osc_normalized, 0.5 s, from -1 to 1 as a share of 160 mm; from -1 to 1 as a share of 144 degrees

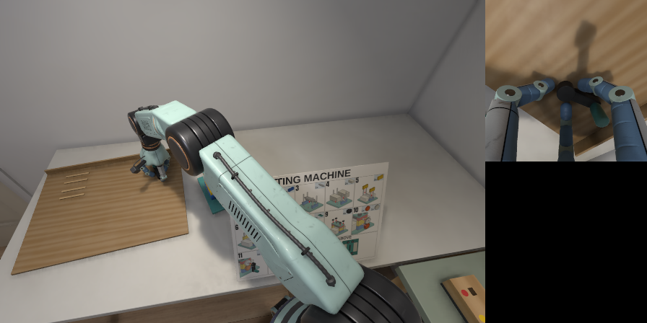R 668 47 26, 5 6 -100, 100 -8 4, 36, tips 0 -26 147, 23 13 147, -23 13 146. Base. Head -39 48. Camera 34 160 721, 52 -42 -74, -63 -78 0

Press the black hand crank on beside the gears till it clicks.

[0.001, 0.002, -0.013, 0.000, 0.000, 0.000, 0.65, 0.000, 0.042, 0.001, -0.034, -0.019, 0.003, 0.026, -0.014, -0.001, 0.000, 0.000, 0.000, 0.000, 0.000]
